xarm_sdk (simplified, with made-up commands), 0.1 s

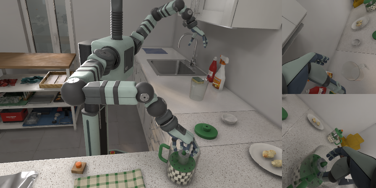R 513 -420 128, 12 0 -99, 99 -6 12, 48, tips 13 9 104, 20 71 105, 6 69 105, -8 34 50. L 485 289 377, 0 0 -100, -100 0 0, 81, tips 13 10 103, 18 -89 104, 3 -89 105, -11 -90 102. Base. Camera 489 -951 604, -25 86 -45, 95 31 6
right.set_servo_cartesian([513.1, -419.8, 127.5, 173.2, -0.5, 86.5])
right.set_gripper_position(509)
right.move_thumb(13.3, 9.1, 104.3)
right.move_index(19.8, 70.6, 105.3)
right.move_middle(5.8, 69.2, 105.2)
right.move_ring(-8.3, 34.2, 50.1)
left.set_servo_cartesian([485.2, 288.9, 376.7, 179.9, 0.0, -90.0])
left.set_gripper_position(850)
left.move_thumb(12.6, 10.3, 103.3)
left.move_index(17.7, -89.0, 104.3)
left.move_middle(3.4, -89.5, 105.3)
left.move_ring(-10.6, -90.1, 102.1)
base.move(0.0, 0.0, 0.0)

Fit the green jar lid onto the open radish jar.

right.set_servo_cartesian([515.1, -416.1, 156.3, 173.1, -0.5, 86.5])
right.set_gripper_position(484)
right.move_thumb(12.7, 9.4, 104.2)
right.move_index(19.8, 68.3, 105.3)
right.move_middle(5.4, 68.6, 104.9)
right.move_ring(-8.3, 33.8, 54.5)
left.set_servo_cartesian([485.5, 288.9, 376.6, 180.0, 0.0, -90.0])
base.move(0.1, 0.0, 0.0)
